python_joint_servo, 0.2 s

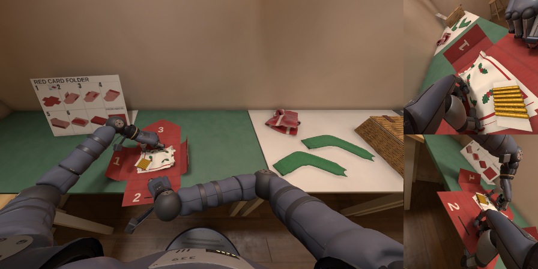R joints 47 -2 -96 109 9 -84 68, 297 190 -3, 5 6 -100, 76 64 8, 29, tips 16 16 107, 16 76 106, 7 43 74, -10 40 67, -22 39 60. L joints 30 48 -31 87 87 -76 -63, 507 273 -1, 1 -1 -100, -21 98 -1, 21, tips 17 -22 106, 17 -72 107, 6 -43 74, -10 -40 66, -21 -39 59. Torso joints 651. Base. Camera 126 4 580, 66 4 -75, 6 -100 0
right.servo_j([0.816, -0.033, -1.684, 1.902, 0.161, -1.460, 1.194])
right.gripper.move(0.029)
right.move_thumb(0.016, 0.016, 0.107)
right.move_index(0.016, 0.076, 0.106)
right.move_middle(0.007, 0.043, 0.074)
right.move_ring(-0.010, 0.040, 0.067)
right.move_little(-0.022, 0.039, 0.060)
left.servo_j([0.530, 0.830, -0.546, 1.521, 1.514, -1.318, -1.097])
left.gripper.move(0.021)
left.move_thumb(0.017, -0.022, 0.106)
left.move_index(0.017, -0.072, 0.107)
left.move_middle(0.006, -0.043, 0.074)
left.move_ring(-0.010, -0.040, 0.066)
left.move_little(-0.021, -0.039, 0.059)
torso.move(0.651)
base.move(0.000, 0.000, 0.000)

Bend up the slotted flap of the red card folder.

right.servo_j([0.791, -0.093, -1.579, 1.823, 0.303, -1.584, 1.146])
right.move_thumb(0.015, 0.017, 0.106)
right.move_index(0.015, 0.078, 0.109)
right.move_little(-0.021, 0.039, 0.060)
left.servo_j([0.527, 0.825, -0.552, 1.510, 1.509, -1.316, -1.103])
left.gripper.move(0.024)
left.move_thumb(0.018, -0.021, 0.108)
left.move_index(0.016, -0.076, 0.110)
